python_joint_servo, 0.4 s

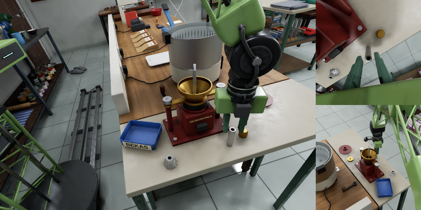R joints 9 65 86 0 29 89, 957 -144 68, 0 0 -100, 99 -14 0, 31. Torso joints 875. Base. Camera 788 -480 461, -8 78 -62, 99 0 -13
arm.servo_j([0.158, 1.128, 1.505, -0.006, 0.507, 1.558])
arm.gripper.move(0.031)
torso.move(0.875)
base.move(0.000, 0.000, 0.000)

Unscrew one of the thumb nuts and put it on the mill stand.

arm.servo_j([0.155, 1.002, 1.578, 0.005, 0.566, 1.862])
arm.gripper.move(0.036)
